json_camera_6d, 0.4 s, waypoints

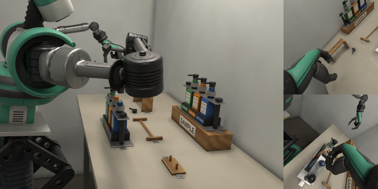R -82 -23 1099, -5 96 27, -38 -27 88, 17, tips 16 31 124, 24 64 125, 6 63 126, -10 43 56, -22 42 51. L -161 -166 1533, -6 96 27, -100 -4 -8, 45, tips 15 -17 124, 24 -77 125, 6 -77 126, -10 -40 66, -22 -39 59. Base. Camera 1293, 6 -96 -27
{"right": {"position": [-0.082, -0.023, 1.099], "rotation": [-0.922, 0.056, -0.382, -0.383, -0.266, 0.885], "gripper": 0.017, "thumb": [0.016, 0.031, 0.124], "index": [0.024, 0.064, 0.125], "middle": [0.006, 0.063, 0.126], "ring": [-0.010, 0.043, 0.056], "little": [-0.022, 0.042, 0.051]}, "left": {"position": [-0.161, -0.166, 1.533], "rotation": [0.067, 0.270, -0.961, -0.996, -0.043, -0.082], "gripper": 0.045, "thumb": [0.015, -0.017, 0.124], "index": [0.024, -0.077, 0.125], "middle": [0.006, -0.077, 0.126], "ring": [-0.010, -0.040, 0.066], "little": [-0.022, -0.039, 0.059]}, "base": [0.000, 0.000, 0.000]}

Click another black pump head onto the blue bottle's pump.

{"right": {"position": [-0.082, -0.012, 1.101], "rotation": [-0.913, 0.074, -0.402, -0.404, -0.301, 0.864], "gripper": 0.002, "thumb": [0.017, 0.049, 0.118], "index": [0.023, 0.055, 0.122], "middle": [0.006, 0.052, 0.121], "ring": [-0.011, 0.042, 0.056], "little": [-0.021, 0.042, 0.051]}, "left": {"position": [-0.161, -0.166, 1.533], "rotation": [0.067, 0.270, -0.961, -0.996, -0.043, -0.082], "gripper": 0.045, "thumb": [0.015, -0.017, 0.124], "index": [0.023, -0.077, 0.125], "middle": [0.006, -0.077, 0.126], "ring": [-0.010, -0.040, 0.066], "little": [-0.021, -0.039, 0.059]}, "base": [0.000, 0.000, 0.000]}
